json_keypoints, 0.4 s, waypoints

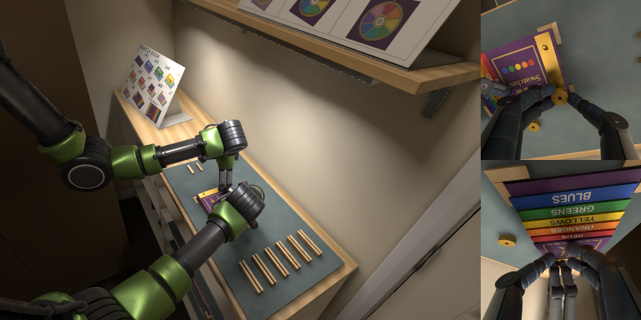R 562 116 937, -4 67 -74, -100 -5 0, 16, tips 0 -16 145, 12 16 146, -12 16 147. L 575 196 933, -2 -5 -100, 32 95 -5, 15, tips 0 17 144, 12 -16 146, -12 -15 145. Camera 263 -350 1527, 44 66 -61, 87 -48 11
{"right": {"points": [566.6, 35.5, 1025.4, 579.9, 116.9, 936.5, 544.5, 115.1, 936.6], "thumb": [0.0, -16.5, 145.0], "index": [11.5, 16.2, 146.3], "middle": [-11.5, 16.0, 146.7]}, "left": {"points": [576.7, 202.2, 1053.3, 580.4, 212.9, 932.5, 569.2, 179.3, 934.4], "thumb": [0.0, 17.0, 144.1], "index": [11.5, -15.6, 145.5], "middle": [-11.5, -15.4, 145.3]}}

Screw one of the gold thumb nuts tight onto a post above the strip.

{"right": {"points": [565.8, 36.0, 1021.1, 579.8, 117.3, 932.1, 543.3, 115.4, 932.1], "thumb": [0.0, -16.6, 145.0], "index": [11.5, 17.4, 148.1], "middle": [-11.5, 16.1, 146.7]}, "left": {"points": [581.1, 196.5, 1054.0, 585.7, 197.9, 933.7, 566.0, 192.6, 934.6], "thumb": [0.0, 7.4, 141.0], "index": [11.5, -8.6, 143.3], "middle": [-11.5, -10.3, 143.8]}}
